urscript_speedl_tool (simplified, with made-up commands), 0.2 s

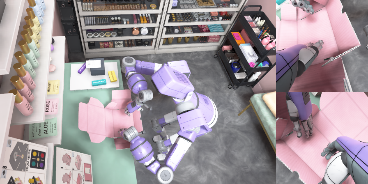R 88 1263 639, 23 96 18, -93 28 -26, 80, tips 15 -1 124, 21 95 125, 4 94 125, -12 95 122. L 52 1329 450, 16 93 -34, 41 -37 -83, 29, tips 55 -104 74, 27 -143 97, 4 -153 101, -17 -145 98. Base. Camera 2180, 7 84 54, 100 -8 0

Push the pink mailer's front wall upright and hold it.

right: speedl(in_tool([0.121, -0.019, 0.115, 0.01, 0.01, 0.66]), a=5)
right: rq_move(42)
right: set_thumb([0.000, 0.000, 0.000])
right: set_index([0.000, 0.000, 0.000])
right: set_middle([0.000, 0.000, 0.000])
right: set_ring([0.000, 0.000, 0.000])
left: speedl(in_tool([0.000, 0.000, 0.000, 0.00, 0.00, 0.00]), a=5)
left: rq_move(217)
left: set_thumb([0.000, 0.000, 0.000])
left: set_index([0.000, 0.000, 0.000])
left: set_middle([0.000, 0.003, 0.008])
left: set_ring([0.000, 0.000, 0.000])
set_base([0.000, 0.000, 0.00])
